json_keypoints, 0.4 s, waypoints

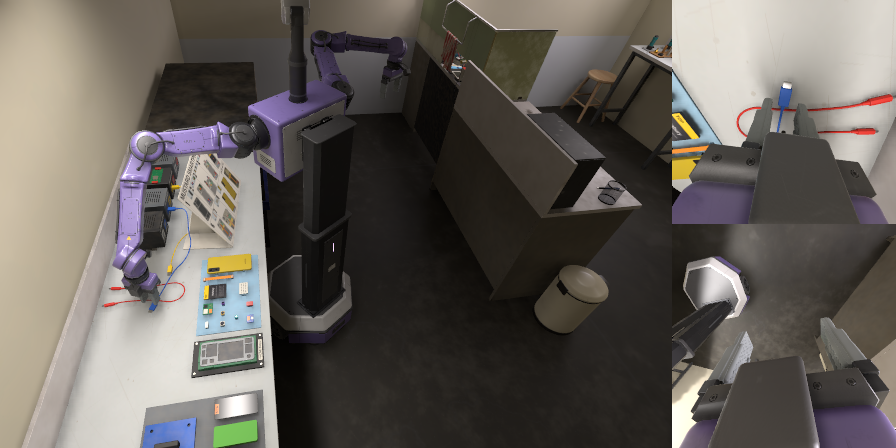R 78 -613 326, 0 0 -100, 0 -100 0, 94. L -3 722 50, 0 0 -100, 82 57 0, 32. Base. Camera -898 846 1154, 46 -54 -71, -72 -69 6
{"right": {"points": [77.7, -612.8, 445.6, 77.7, -555.8, 325.6, 77.7, -669.8, 325.6]}, "left": {"points": [-2.8, 721.7, 169.6, 18.7, 736.5, 49.6, -23.9, 707.1, 49.5]}, "base": [0.0, 0.0, 0.000]}

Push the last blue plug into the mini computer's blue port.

{"right": {"points": [77.6, -612.9, 445.6, 77.7, -555.9, 325.6, 77.6, -669.9, 325.6]}, "left": {"points": [-2.2, 722.8, 134.4, 19.2, 737.5, 14.4, -23.4, 708.2, 14.3]}, "base": [0.1, 0.0, 0.000]}
